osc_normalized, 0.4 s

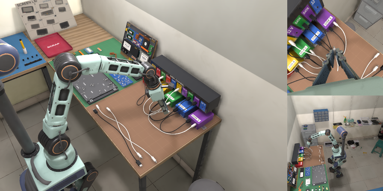R 577 -118 133, 28 -19 -94, -56 -83 0, 10. Base. Camera -32 -771 1082, 42 59 -69, 80 -59 -1

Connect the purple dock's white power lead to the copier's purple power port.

[0.370, 0.178, 0.084, 0.000, 0.003, 0.445, 1.00, 0.000, 0.000, 0.000]
